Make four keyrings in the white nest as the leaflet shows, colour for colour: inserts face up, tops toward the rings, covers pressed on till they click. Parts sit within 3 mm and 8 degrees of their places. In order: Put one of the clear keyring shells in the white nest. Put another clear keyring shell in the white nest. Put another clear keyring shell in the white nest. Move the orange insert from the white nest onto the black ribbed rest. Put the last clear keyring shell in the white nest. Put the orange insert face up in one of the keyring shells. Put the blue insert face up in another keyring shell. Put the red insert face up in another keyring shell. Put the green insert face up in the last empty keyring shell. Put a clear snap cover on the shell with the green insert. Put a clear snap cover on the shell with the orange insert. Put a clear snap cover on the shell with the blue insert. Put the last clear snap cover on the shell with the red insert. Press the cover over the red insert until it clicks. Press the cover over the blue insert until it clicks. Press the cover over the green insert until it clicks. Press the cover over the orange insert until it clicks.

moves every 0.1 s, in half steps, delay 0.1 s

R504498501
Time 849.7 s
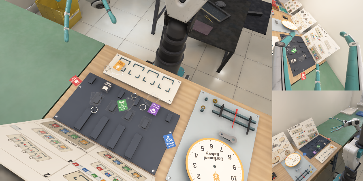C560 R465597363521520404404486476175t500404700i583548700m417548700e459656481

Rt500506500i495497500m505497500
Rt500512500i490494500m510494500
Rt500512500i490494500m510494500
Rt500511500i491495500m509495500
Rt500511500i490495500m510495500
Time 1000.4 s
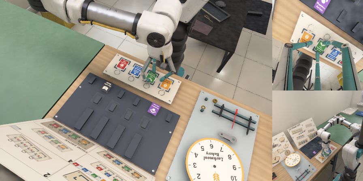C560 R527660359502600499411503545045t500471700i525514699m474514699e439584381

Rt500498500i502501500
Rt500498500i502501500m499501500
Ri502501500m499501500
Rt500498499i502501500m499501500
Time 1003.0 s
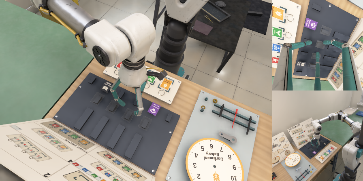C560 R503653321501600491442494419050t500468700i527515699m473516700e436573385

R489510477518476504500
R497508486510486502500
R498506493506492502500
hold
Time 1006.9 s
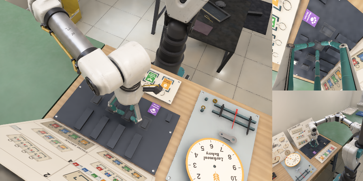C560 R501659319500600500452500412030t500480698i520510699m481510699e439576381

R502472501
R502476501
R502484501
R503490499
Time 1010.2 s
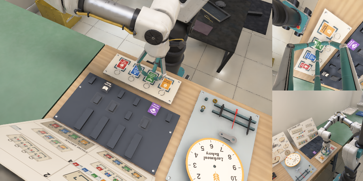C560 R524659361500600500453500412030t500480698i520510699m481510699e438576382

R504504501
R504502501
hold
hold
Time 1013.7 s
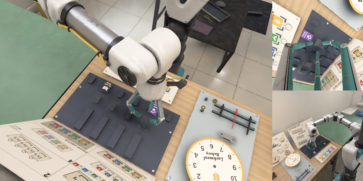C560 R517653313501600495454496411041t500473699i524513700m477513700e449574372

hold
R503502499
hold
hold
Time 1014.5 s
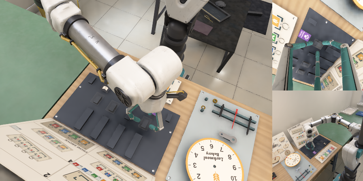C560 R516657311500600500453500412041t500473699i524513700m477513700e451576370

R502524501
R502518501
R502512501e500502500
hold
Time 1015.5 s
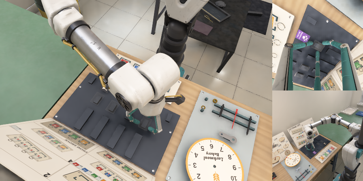C560 R516661311500600500453500412036t500476700i521512700m479512700e451577370

Rt500501499i497499498m504498498
R502502501t500505498i491495497m511494497
hold
hold
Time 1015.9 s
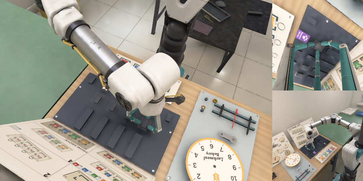C560 R516661311500600500453500412029t500481698i519510699m480510699e451577370

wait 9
R504500501
R504498501
R504492501
R502486501
R502480501
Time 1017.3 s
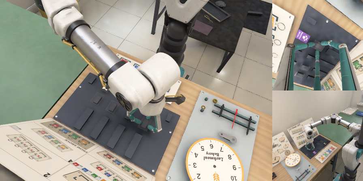C560 R517660311500600500453500412028t500481699i519509700m481509700e451577370

R502474501
R504472501
R502474501
R502480501
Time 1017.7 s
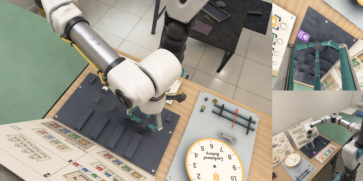C560 R517657311500600500453499412028t500481699i519509700m481509700e451575370

R502486501
hold
hold
hold
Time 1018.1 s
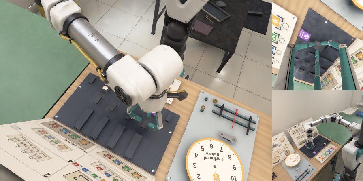C560 R516655311500600500453500412028t500481699i519509700m481509700e451574370

hold
R506494506496500499500
R509490516488500498500
R514486531478500496500
R521486548468500495500
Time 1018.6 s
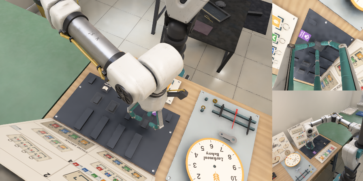C560 R517654312500600496453497412028t500481699i519509700m481509700e448573372

R531486568460500494500
R539488586456500493500
R549490600462498493500
R555494607472498494500
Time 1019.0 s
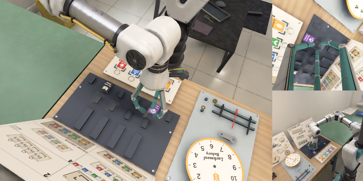C560 R522652321503596474453478415028t500481699i519509700m481509700e440570380

R558498606490498498500
R557502601508500501500e523488478
R556506592528500504500
R553510583540500506500
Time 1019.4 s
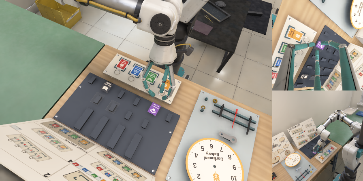C560 R531651338505595468453474416028t500481699i519509700m481509700e443568378

R546516568546500508500
R536520553544500507500
R525524537534500506500
R515524523524500504500
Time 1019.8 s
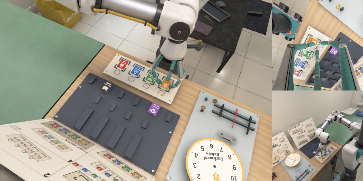C560 R538655351501600492453493412028t500482699i519509700m481509700e451571370

R508518513
R506510506
R503504503
hold
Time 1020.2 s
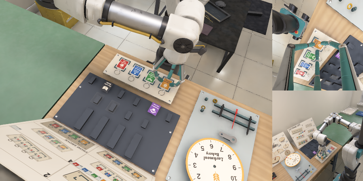C560 R539658353500600500453500411028t500482699i519509700m481509700e453573369

hold
hold
R503502499
R503508499
R503510499
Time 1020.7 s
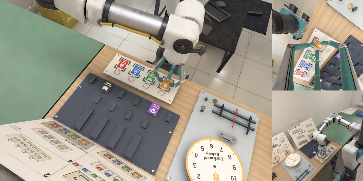C560 R539658353500600500453500411028t500482699i519509700m481509700e453574369

R502510501
R502506501
R502506501
hold
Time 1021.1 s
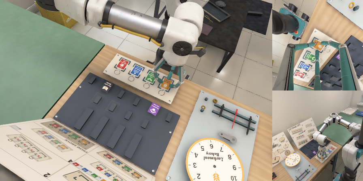C560 R539660353500600500453500411025t500484698i520508700m481508700e453575369

hold
hold
hold
Rt500495502i502501500m498501500
hold
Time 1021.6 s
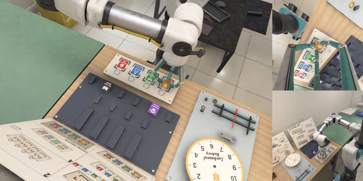C560 R539660353500600500453499411025t500484698i520507699m481507699e453575369

Rt500495501
Ri502502500m498502500
Rt500496500i503502500m497502500
Rt500496500
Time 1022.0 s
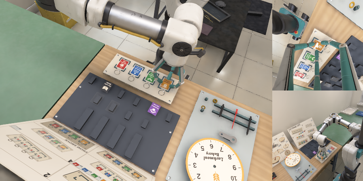C560 R539660353500600500453500411032t500479699i522509699m479509699e453575369

Rt500496501i504502501m496502501
Rt500496500i501500500
Rt500496500m498501500
Rt500498500i499499500m501499500
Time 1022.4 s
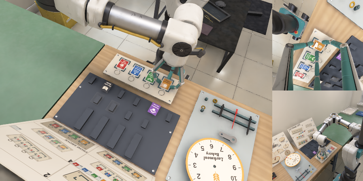C560 R539660353500600500453500411040t500474699i524510699m475510700e453575369

Ri499500500m502499500
Ri499502500m502501500
Ri499503500m501503500
Rm500503500
R502492501t500499500i501502500m499503500
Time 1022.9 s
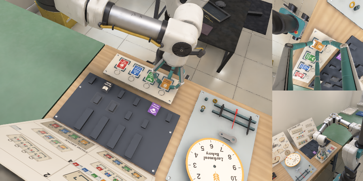C560 R539660353500600500453500411039t500473700i523512700m477512700e453575369

R498484499498500499500
R489472496489500500500
R472464490478500501500
R449460482466500500500
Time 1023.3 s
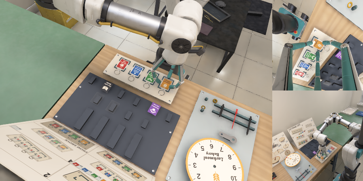C560 R537657352500600495454495412042t500472700i524513700m477514700e451572371

R425462471456500499500
R404468461454500498500
R388476451460500498500
R380484444475500499500e406498619
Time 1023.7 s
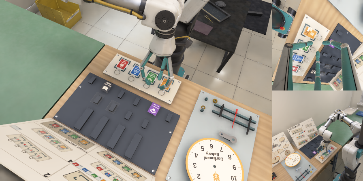C560 R522651345501596471453475415042t500472700i524513700m477514700e436568385

R376490438491500501500e425504607
R379496435510500502500e444508584
R384502433525500502500e470512549
R397506437537498503500e491514512
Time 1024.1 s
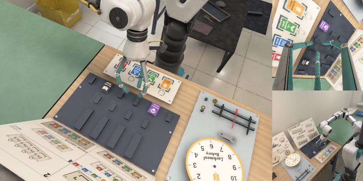C560 R502651334501596472453475415042t500472700i524513700m477514700e426568400

R413510445542498502500e507510486
R433510455540500502500
R453512466533500501500
R470512478523500502500
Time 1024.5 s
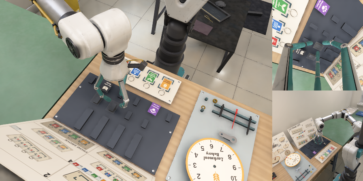C560 R489653327501600494454495411042t500472700i524513700m477514700e428570396

R484510490
hold
R500500500502500501500
hold
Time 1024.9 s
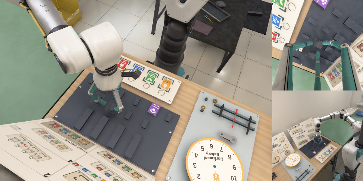C560 R486654326500600500454500411042t500472700i524513700m477514700e429571394

hold
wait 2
R504506501499502502500
R506514502
R506524502
